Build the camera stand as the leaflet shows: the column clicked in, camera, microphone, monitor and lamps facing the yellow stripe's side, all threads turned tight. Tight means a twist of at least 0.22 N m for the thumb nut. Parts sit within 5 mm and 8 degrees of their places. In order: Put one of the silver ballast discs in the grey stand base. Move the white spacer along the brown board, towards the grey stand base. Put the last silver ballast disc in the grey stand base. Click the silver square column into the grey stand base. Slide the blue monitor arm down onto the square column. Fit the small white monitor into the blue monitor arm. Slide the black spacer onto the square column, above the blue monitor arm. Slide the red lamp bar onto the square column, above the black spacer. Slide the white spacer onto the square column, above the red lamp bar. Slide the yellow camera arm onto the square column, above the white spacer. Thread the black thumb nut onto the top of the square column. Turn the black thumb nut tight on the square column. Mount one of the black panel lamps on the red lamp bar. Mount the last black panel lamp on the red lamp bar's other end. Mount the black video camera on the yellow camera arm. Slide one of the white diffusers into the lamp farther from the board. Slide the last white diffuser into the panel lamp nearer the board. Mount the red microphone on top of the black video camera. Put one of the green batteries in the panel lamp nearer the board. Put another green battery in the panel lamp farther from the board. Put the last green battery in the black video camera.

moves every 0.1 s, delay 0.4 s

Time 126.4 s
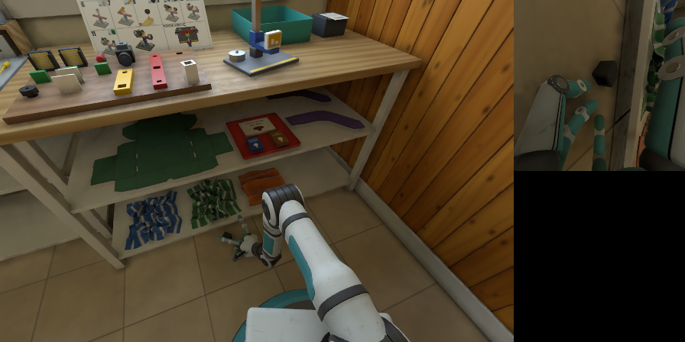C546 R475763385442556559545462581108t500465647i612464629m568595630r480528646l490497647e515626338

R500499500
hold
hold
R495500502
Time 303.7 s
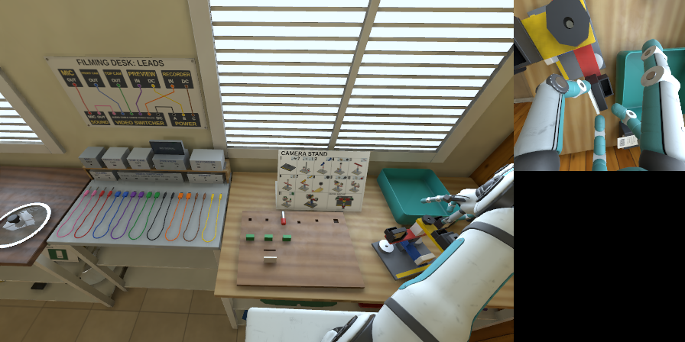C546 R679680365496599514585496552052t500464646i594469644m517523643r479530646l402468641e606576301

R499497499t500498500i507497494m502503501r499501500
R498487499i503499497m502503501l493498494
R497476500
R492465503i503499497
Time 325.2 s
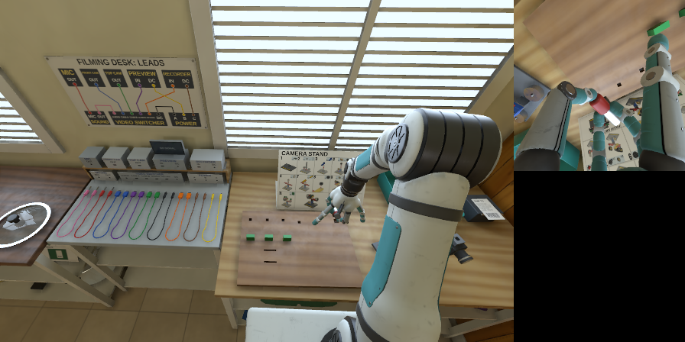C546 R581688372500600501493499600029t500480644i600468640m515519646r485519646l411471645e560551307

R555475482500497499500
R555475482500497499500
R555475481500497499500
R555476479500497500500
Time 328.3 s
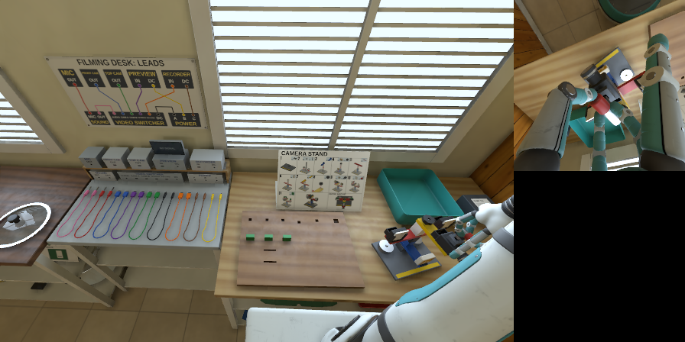C546 R660658331499600506477494597029t500480645i600468640m515519646r486519646l411471645e585546281

R499504500r514494494
R499505500
R499504499r514494493
R499503499
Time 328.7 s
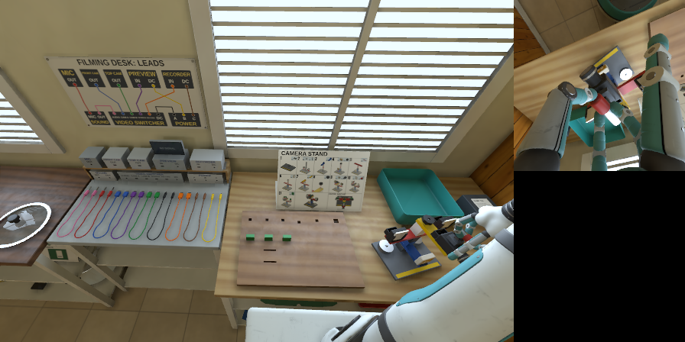C546 R660660331498600508478492597029t500480645i600468640m515519646r486519646l411471645e586547280

R499503499
hold
R499499499
hold
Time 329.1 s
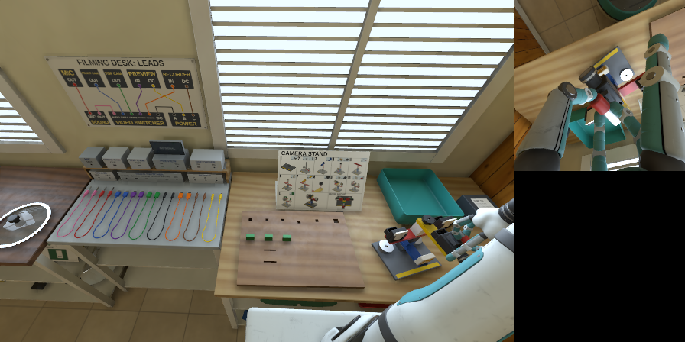C546 R660662331498600508478492597029t500480645i600468640m515519646r486519646l411471645e586547281

hold
hold
hold
Rm486494493
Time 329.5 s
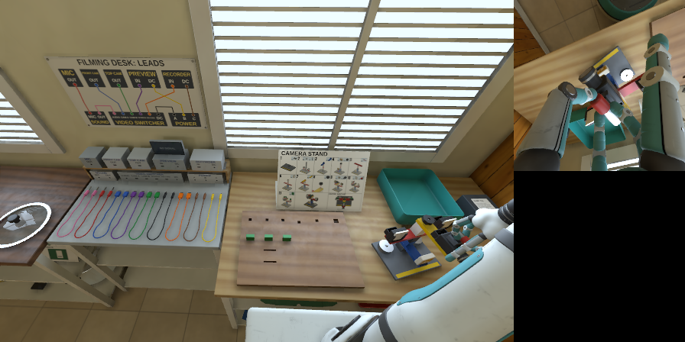C546 R660663331498600508478492597029t500480645i600468640m515519646r486519646l411471645e587547281

Rm488493494r512493494
Rt500502499m494497498r506497498
R499498499t500500499m500500501r501500500
Rt500499500m500501500r500501500
hold
Rt500499500m500501499r500501499
Rt500498500m500502499r500501499
R499494500t500494501i502499499m502505500r497505500l497499499
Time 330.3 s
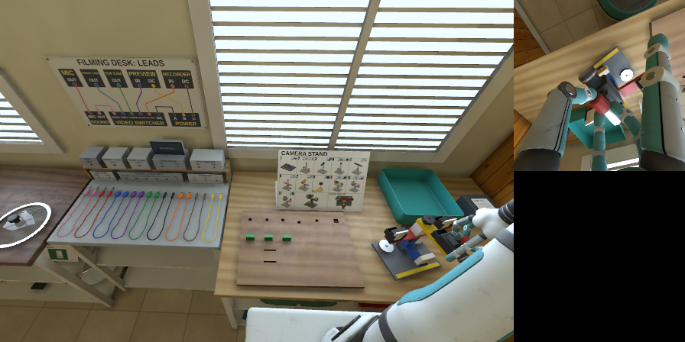C546 R660662331498600508478492597030t500479645i600468640m515519646r485519646l411471645e587547281

R499488500t500490501i506498495m505509500r494509500l488496493
R499483499t500490501i505498496m504507501r495508501l487496492
R499482499i510496492m502504501r498504501l484495489
R500486499i510496492r500500501l488496491
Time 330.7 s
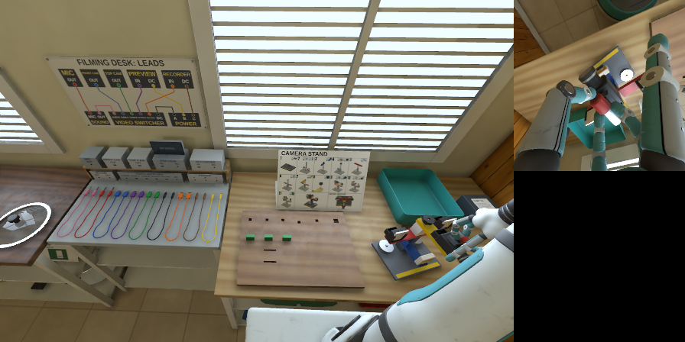C546 R660662331498600508478492597034t500477645i600468640m517521646r484521646l411471645e587547281

R500493499i507498494l491497493
Ri504499496l494498495
Ri504499496
R499499500m499499500
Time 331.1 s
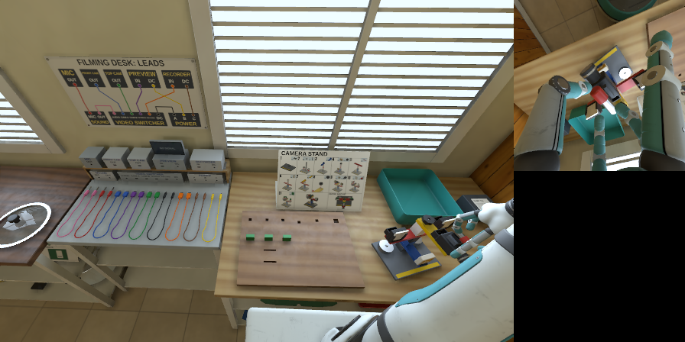C546 R660655331498600508478492597053t500467646i604466637m520528647r480529646l396466636e584546280

R496496502500499500500t500501500r501499500l499499499
R491491505t500505498i500500501m497496498r503496498l501500501
R482494512500497500500t500501500i501500499m499498500r501498500l499500499
R471502520499494500500t500502499i499500500m498497499r502498499l500500501
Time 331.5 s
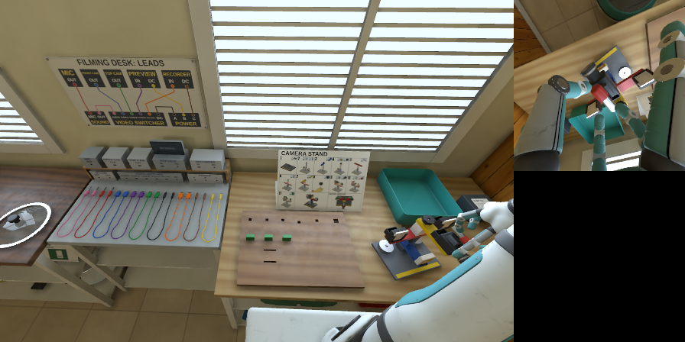C546 R660655331498600508478492597052t500467646i610464632m520528647r480528647l389464630e584545279

R461510527499492499500t500506498i497501502m496495498r503495498l504501503
R454517531499491499500t500500501i502499498m499499500r501499500l500499500
R449521529500490500500t500504499i502499498m498497499r502497499l501500501
R446521524500490500500t500496502i505498495m502503502r498503502l496499496
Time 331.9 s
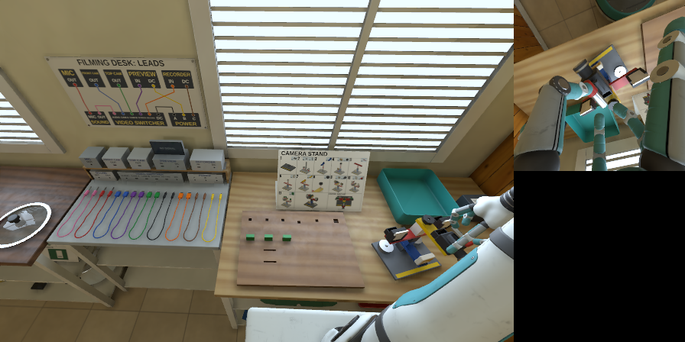C546 R655653335498600507474492596046t500469646i612464630m518525646r482525646l388464630e581544280

R444521519500490500500i504499496
R442521516500489500500m502503501
R441522513499489500500
R441522510499489500500l498499498
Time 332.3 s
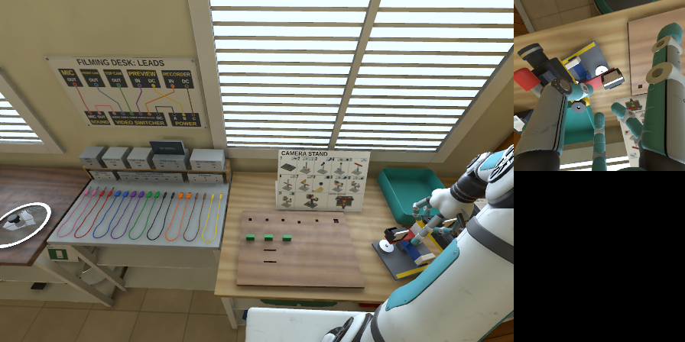C546 R634661348498600505461494592040t500472645i608465633m516523645r483523645l390464631e576543284

R442522509500489501500
R442521509500489501500
R441521508500490500500l496499496
R441522508500490500500
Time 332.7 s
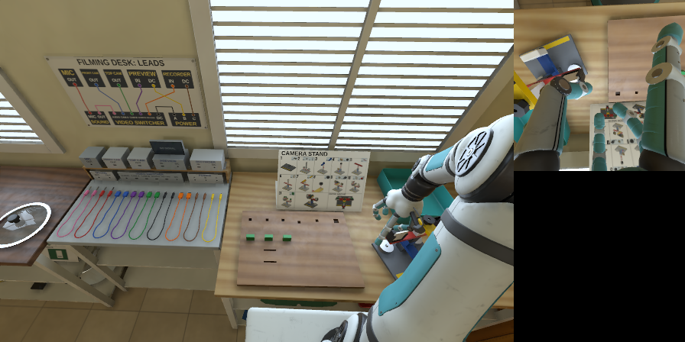C546 R609671355498600503446496584046t500469647i609465633m518525647r482525647l391464632e568542288

R442522508500489500500
R442521509500488500500
R441522508499488500500
R442522509500489500500
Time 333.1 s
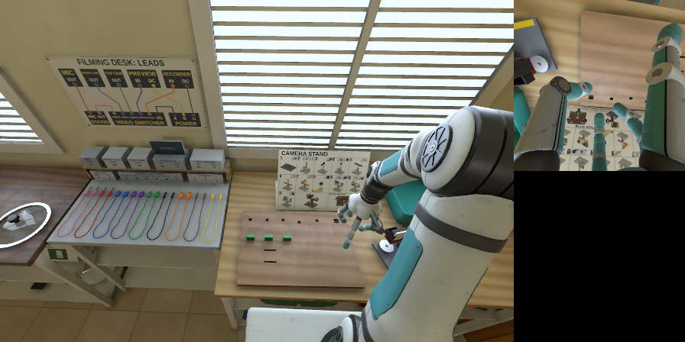C546 R586680359498600502435497576047t500469647i609465633m518526647r482525647l390464632e561543293

R442521509500489500500
R442521509500488501500
R442522509500488501500
R442522509500488500500
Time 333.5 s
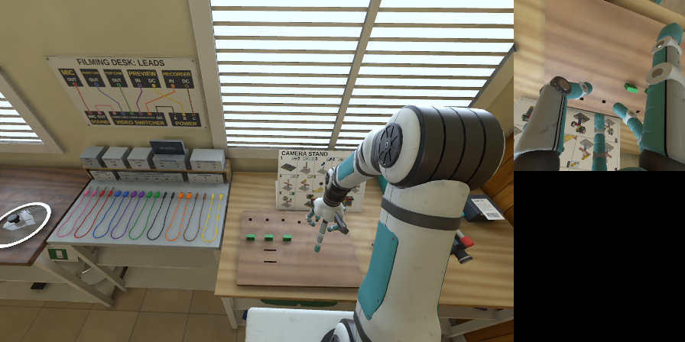C546 R560690363499600501422499563047t500469647i609465633m518526647r482525647l390464632e552546301

R446521509500489500500
R452522508500490500500
R465521505501493501500
R480519503501496501500
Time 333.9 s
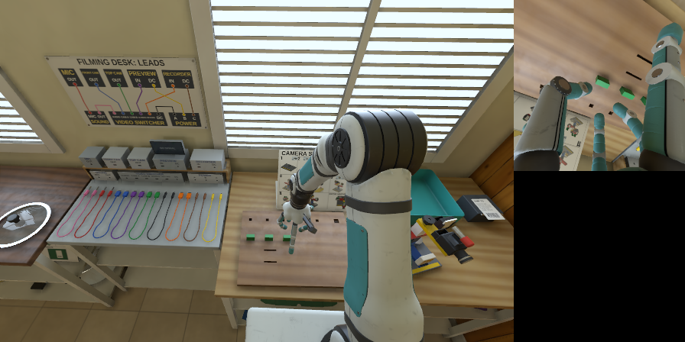C546 R531701368500600500411500546047t500469647i609465633m518526647r482525647l390464632e540552311

R492512501
R498504500500499501500
hold
hold
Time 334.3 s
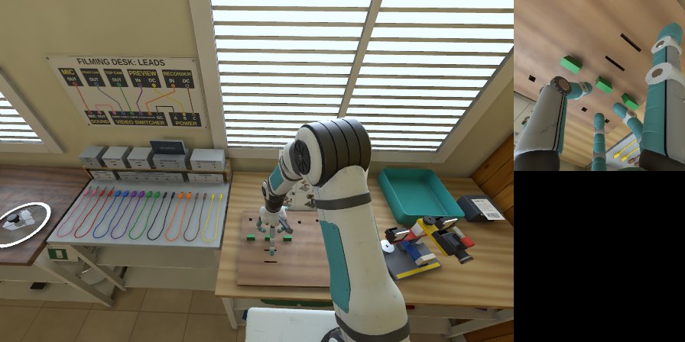C546 R513711371501600500406501534047t500469647i609465633m518526647r482525647l390464632e529561318

R501499499
hold
R502499499
R503499499
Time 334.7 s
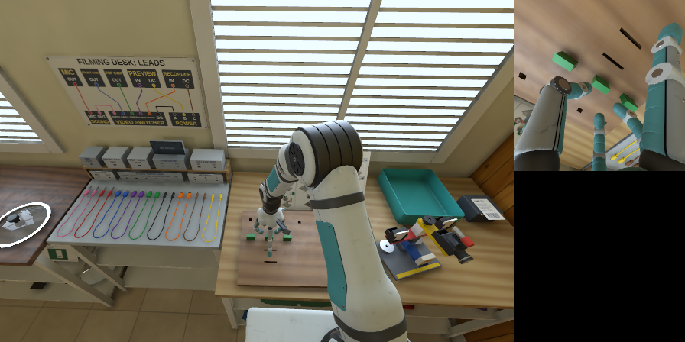C546 R511713371500600500406500533047t500469647i609465633m518526647r482525647l390464632e527564320

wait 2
R501500499
R501506499
R501513499
R501518499
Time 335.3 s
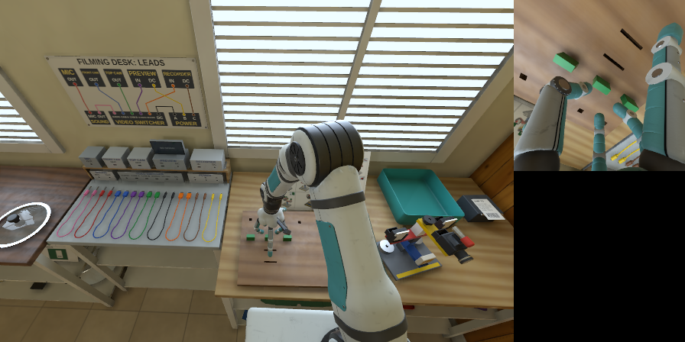C546 R512713371500600500406500533047t500469647i609465633m518526647r482525647l390464632e527564320

R501520499
R501517499
R501512499
hold
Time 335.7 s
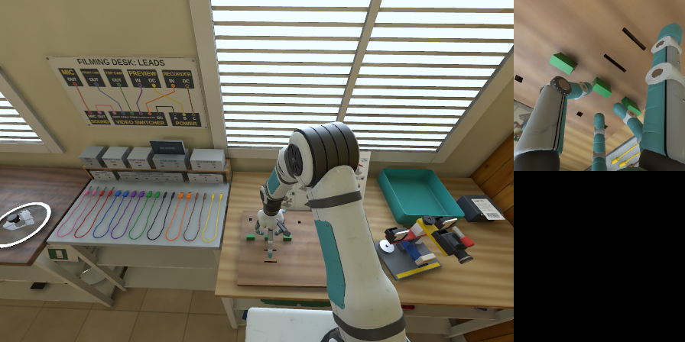C546 R512717371500600500406500533047t500469647i609465633m518526647r482525647l390464632e526566321

hold
hold
hold
Rt500502500m499498500r501498500l497499497
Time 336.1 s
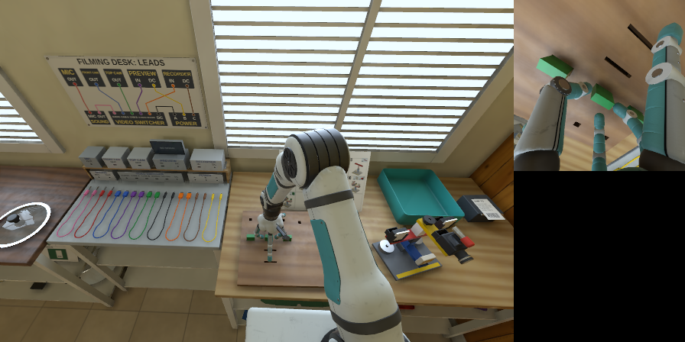C546 R512724371500600500406500533047t500469647i609465633m518526647r482525647l390464632e525571325

Rt500505500m497495500r504495500
Rt500509500m495493500r505493500
Rt500511500m494491500r507491500
Rt500505500m497495500r504495500
Rt500499499m500500499r504495499
R500500499t500506496m496494496r502497497l498499498
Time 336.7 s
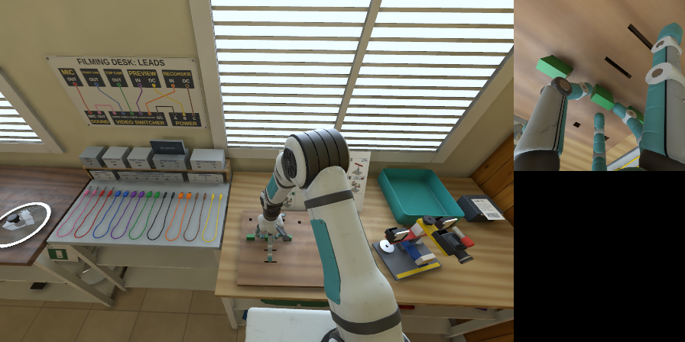C546 R512724371500600500406500533043t500471647i609465633m517524647r483524647l390464632e525571325

Rt500512494i501500499m494490494r504494495l501500501
R501498499t500516493i497501502m492488494r505493495l504501504
R501490499t500514494i495501504m493487494l506502505
R502480499t500512494i495501504m493486493l507502506
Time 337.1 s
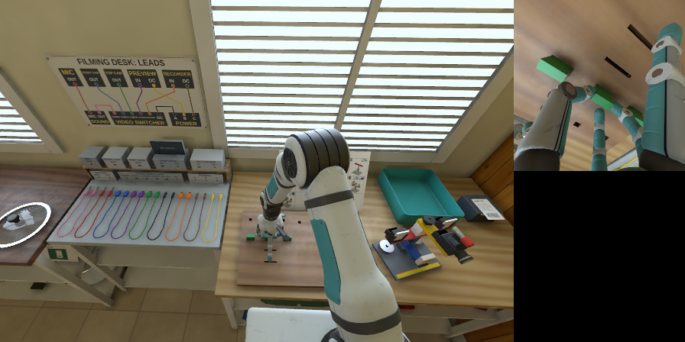C546 R512724371500600500406500533031t500475648i609465633m515521648r488516647l390464632e525571325

R506472499t500510495m493484492l506502505
R513469498i498501501
R529468497500498500500
R545470495500497500500
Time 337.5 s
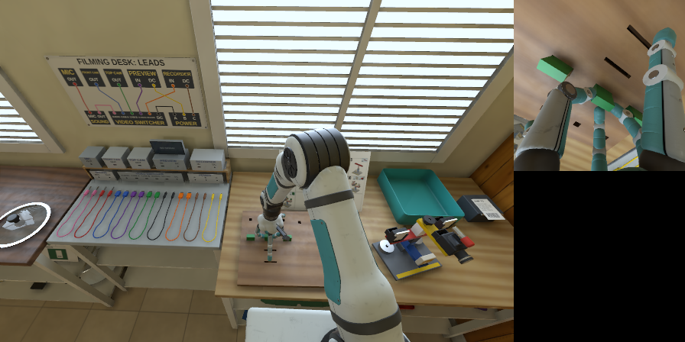C546 R512724371500600500406500533024t500479646i605466636m513522647r492510642l392465634e526570324

R555474494500497500500i496501502m494483492l501501501
R560477494500497499500i495502503
R562479494500497499500i494502503
R562481493500497500500i495502503
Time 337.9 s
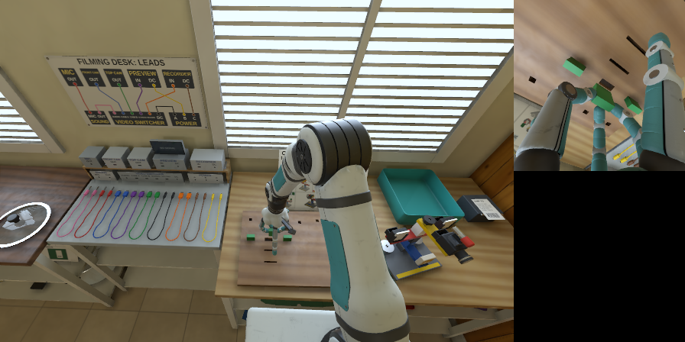C546 R518710370500600500405500532023t500479646i600468640m513523647r494509642l399467639e531560318

R562481493500497500500
R562480493500497499500i496501502
R562480494500497499500
R562481494500497499500
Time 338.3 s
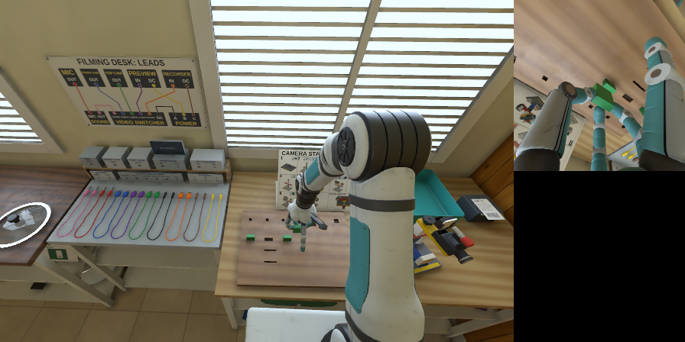C546 R543700368500600501404500527023t500479646i595469642m514522647r494509642l400468640e545552311

R563481494500497499500
R563480493499497499500
R562480494500496499500
R561481494500496499500
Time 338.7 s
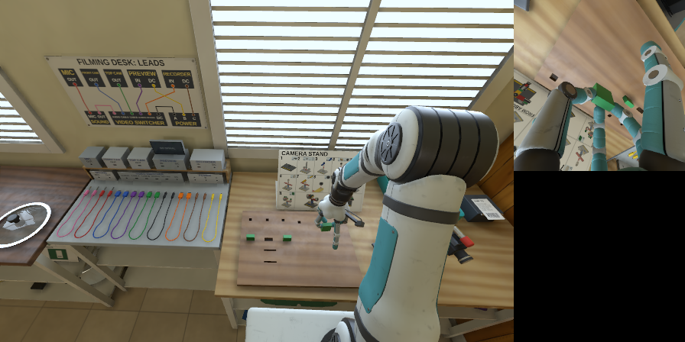C546 R570692365499600501403499523023t500479646i591471645m514522647r494509642l400468640e557548304

R560481494500495499500
R557483494500495499500
R548490495500496499500t500510496i499500500m494482492
R536498496500497499500
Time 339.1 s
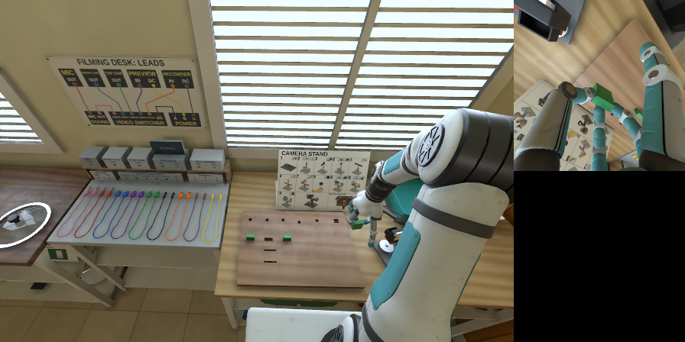C546 R594684363499600501402499519023t500479646i590471645m514522647r494509642l400468640e567547299

R520506497500498499500
R508512498
R502508499
R499502499
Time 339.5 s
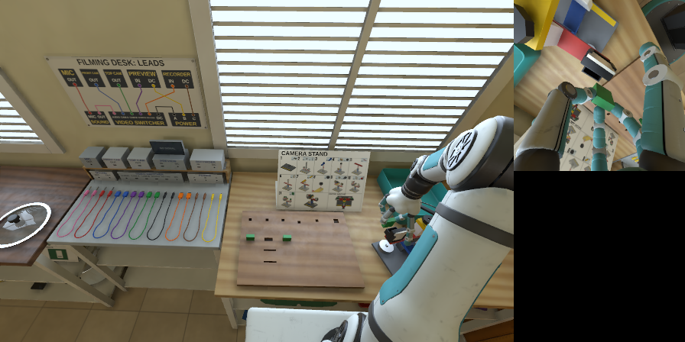C546 R621677361500600501401499511023t500479646i590471645m514522647r494508642l400468640e575549297

hold
R499499499
hold
hold
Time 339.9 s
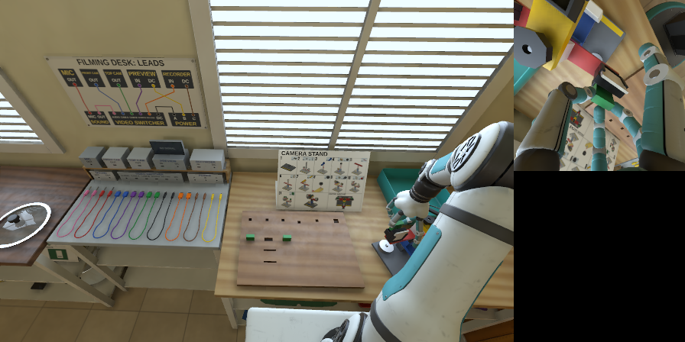C546 R627681360500600501400500509023t500478647i589471645m514521647r494508641l400468640e579552298

R499499499
hold
R499499499
R499499499
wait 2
R500499499500500501500
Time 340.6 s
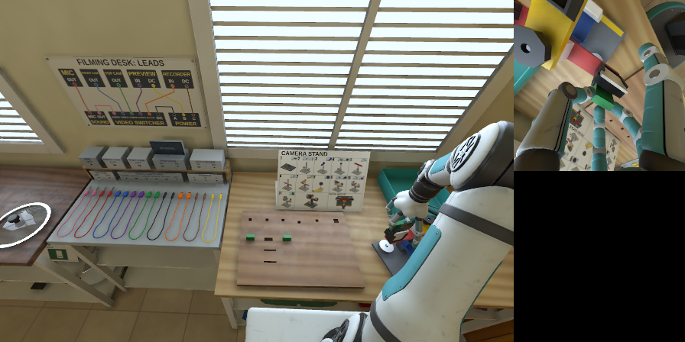C546 R627681360500600501400500509023t500478647i589471645m514521647r494508641l400468640e579552298

R500500498
R501501498501500501500
R500501498
R500502499
R499503499
R499504499
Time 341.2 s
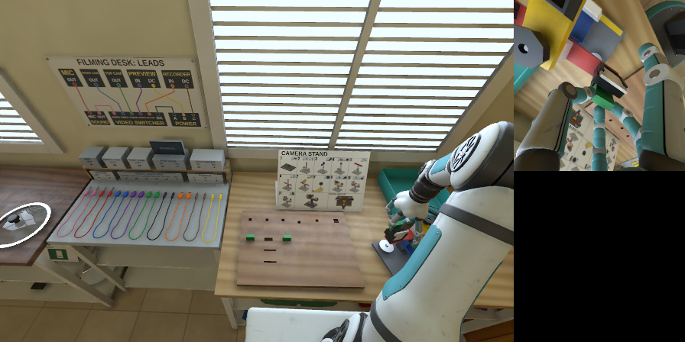C546 R627681360499600501400499509023t500478647i589471645m514521647r494508641l400468640e579552298

R499505499
R500505499
R500504499
R500504499
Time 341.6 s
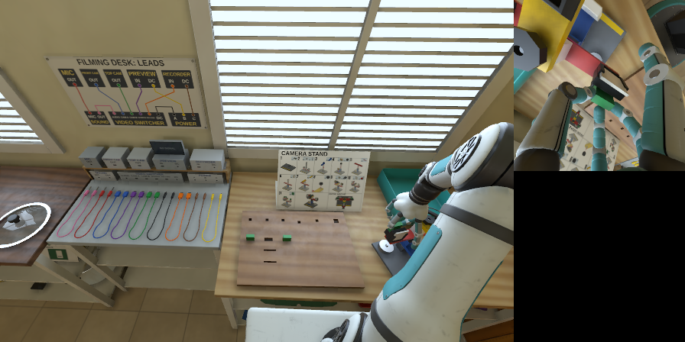C546 R627683360499600502400499509023t500478647i589471645m514521647r494508641l400468640e580552299

R499505499
R499505499
R499504499
R500504499
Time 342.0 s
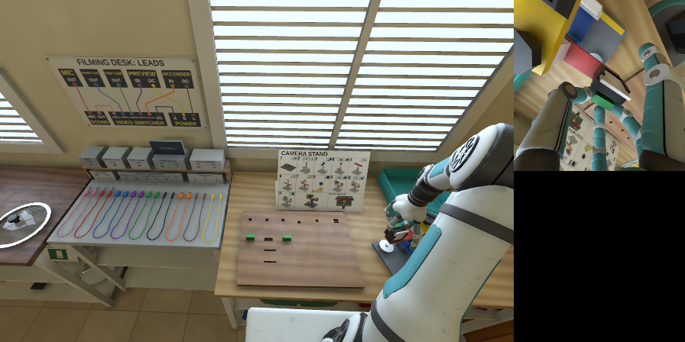C546 R627685360499600502400499509023t500478647i589471645m514521647r494508641l400468640e581553300

Rt500511494m492484492
hold
hold
Rt500507497m496490495
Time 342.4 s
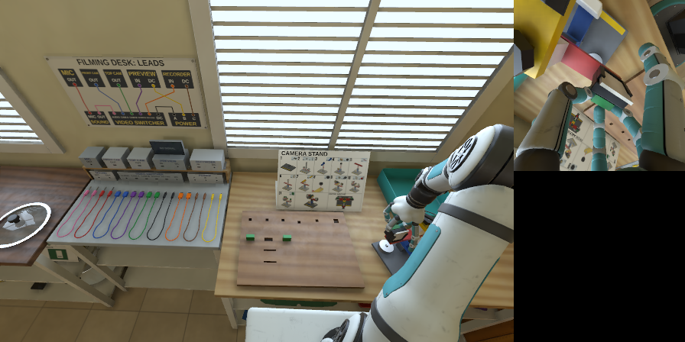C546 R627687360499600502400499509023t500478647i589471645m514521647r494508641l400468640e581554301

Rt500501500m499498499
Rt500499500m501500500
Rm501500500r499501500
R499500499t500499500m501500500
R499498499t500499500m501500500r498502500
R500492499t500496500m502503500r497504501
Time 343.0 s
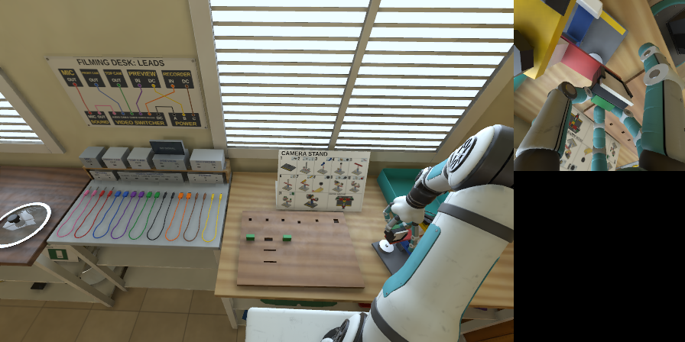C546 R627688360499600502400499509024t500477647i589471645m514522647r494508641l400468640e582555301

R500486499t500493499i511497494m504505499r493510503l494498496
R500482499t500494500i516495491m503503499r492512504
R499482499t500497500m501501500r493510504l490496491
R499488499i512496491m500498500r495507502l492497493
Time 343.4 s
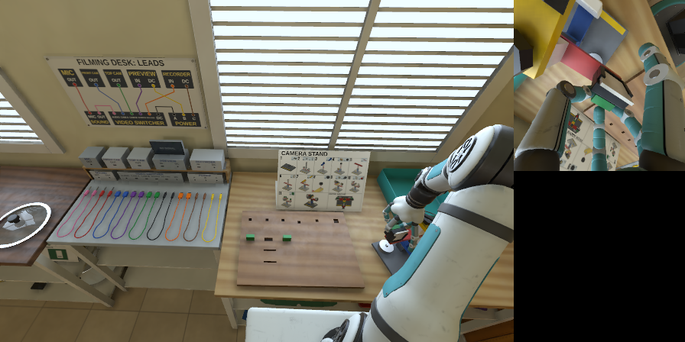C546 R627688360499600502400499509026t500476647i589471645m516523648r493509641l400468640e581555301

Ri509497492m499498500
Ri508498494r498502501l494498495
R500500499i505498496r499501501l493498494
R500498499t500499500m501501500r498502501l496499497
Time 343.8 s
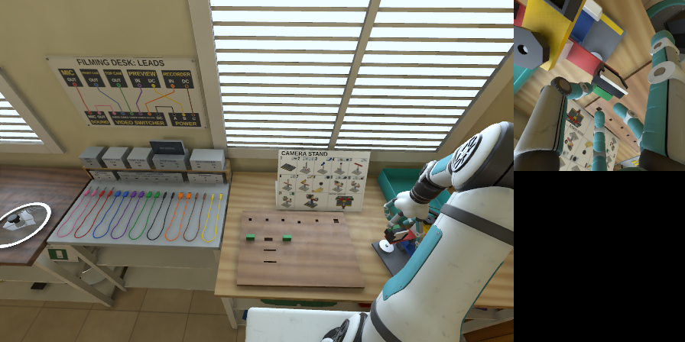C546 R627680360499600502400499509043t500469647i604466637m518526647r485521645l395466636e579552298

R496493502500503500500l497499497
R491490506500508500500
R483494513500517500500r500501500
R475501518499525500500
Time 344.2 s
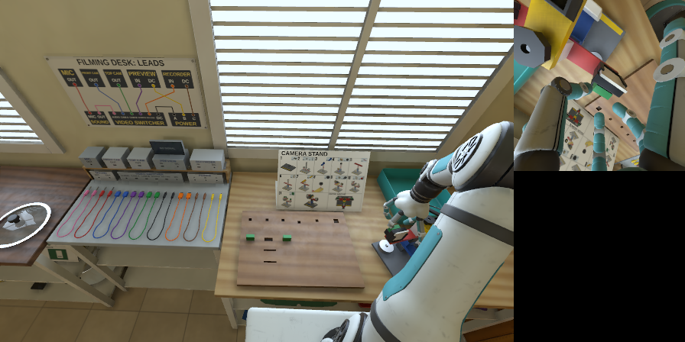C546 R627680360499600502400499509044t500469647i613463629m518525647r482524647l389464631e579551298

R466508521499532501500
R459512520500538501500
R455515515500540500500
R454515509500540500500
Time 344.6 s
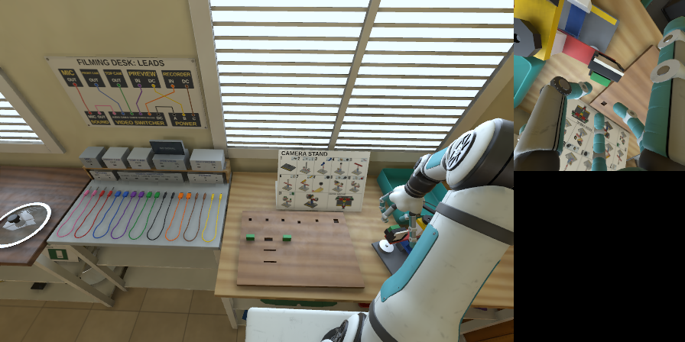C546 R623678363499600502403499523047t500469647i612463629m519526647r481525647l388464630e577551298

R453516504500540501500
R452516501500540501500
R451516499500540501500
R451516498500540501500
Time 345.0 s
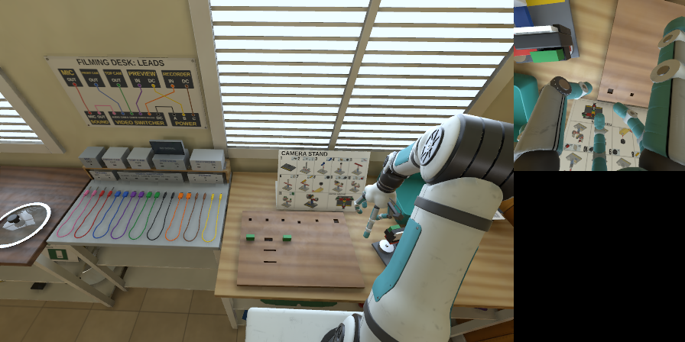C546 R606683372500600501429499570047t500469647i612463629m519526647r482526647l387463629e571552304

R452515497500539501500
R454515496500537501500
R454515496500536501500
R453516496500537500500
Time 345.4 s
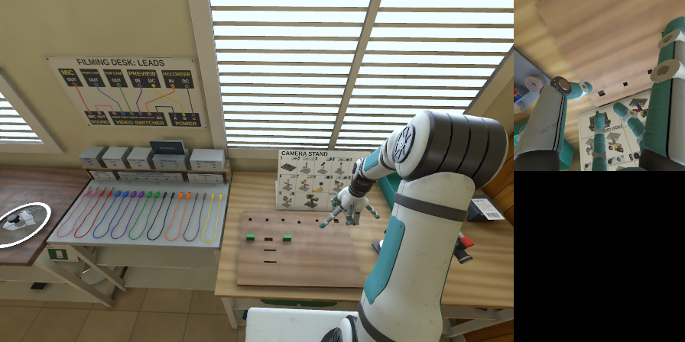C546 R582691373500600501489499599047t500469647i612463629m519526647r482526647l387463629e563552308

R452516497500538500500
R451516497500538501500
R453516497500537501500
R457518496500534501500
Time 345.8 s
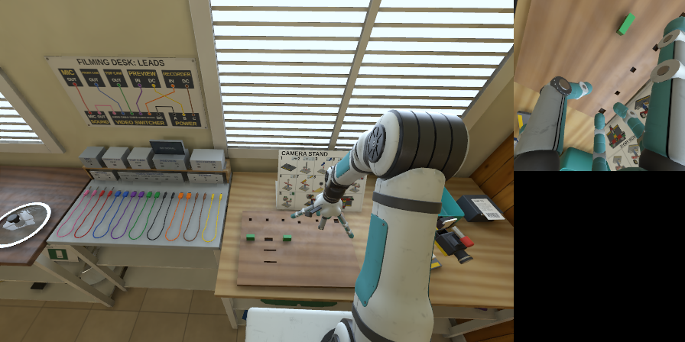C546 R561698372500600501545499589047t500469647i612463629m519526647r482526647l387463629e554553311

R464519497500528501500
R477517498500519501500
R490513499501510500500
R497506499
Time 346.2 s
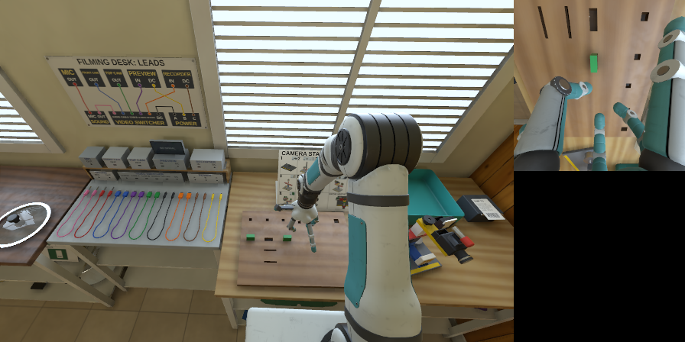C546 R543705371501600500582500557047t500469647i612463629m519526647r482526647l387463629e544557316

R500501499
R501499499500500501500
hold
hold
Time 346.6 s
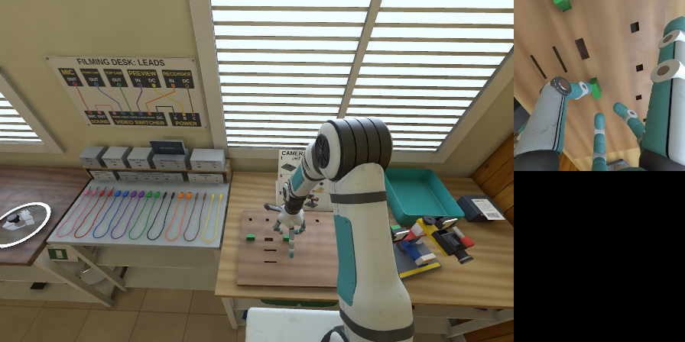C546 R531713370501600500596499529047t500469647i612463629m519526647r482526647l387463629e538562320

hold
hold
R502499499
hold
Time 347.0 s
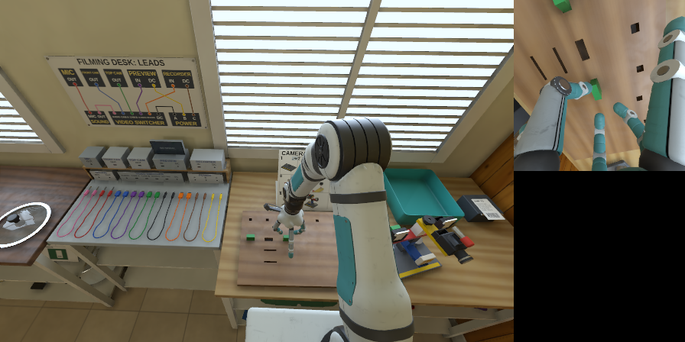C546 R531713371500600500596500529047t500469647i612463629m519526647r482526647l387463629e538562320

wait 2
R501505499
R501513499
R501519499
R501521499
R501517499
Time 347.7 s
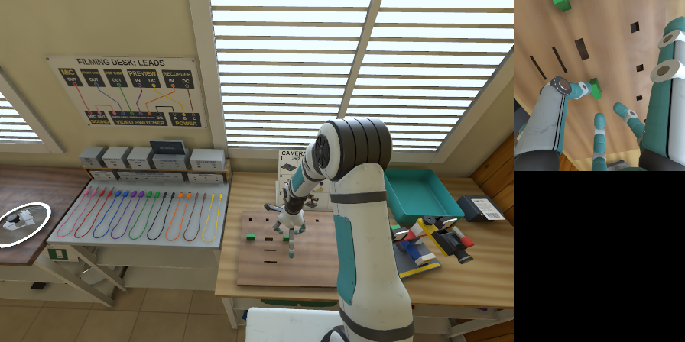C546 R531713371500600500596500529047t500469647i612463629m519526647r482526647l387463629e538562320

R501511499
R501505499
hold
hold
